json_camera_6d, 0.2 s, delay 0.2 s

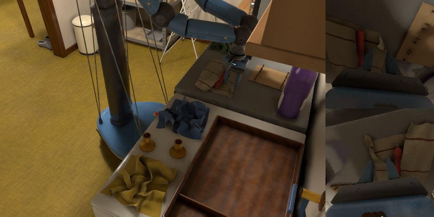R 307 -119 1212, -1 74 67, -89 -31 33, 36. L 361 -190 1290, -1 74 67, 89 31 -34, 36. Base. Camera 1610, 0 -74 -67
{"right": {"position": [0.307, -0.119, 1.212], "rotation": [-0.457, 0.595, -0.661, -0.889, -0.312, 0.335], "gripper": 0.036}, "left": {"position": [0.361, -0.190, 1.290], "rotation": [0.460, -0.594, 0.660, 0.888, 0.314, -0.337], "gripper": 0.036}, "base": [0.000, 0.000, 0.000]}

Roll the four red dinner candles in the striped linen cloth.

{"right": {"position": [0.311, -0.117, 1.212], "rotation": [-0.458, 0.595, -0.660, -0.889, -0.311, 0.336], "gripper": 0.036}, "left": {"position": [0.366, -0.188, 1.290], "rotation": [0.459, -0.594, 0.660, 0.888, 0.312, -0.337], "gripper": 0.036}, "base": [0.000, 0.000, 0.000]}
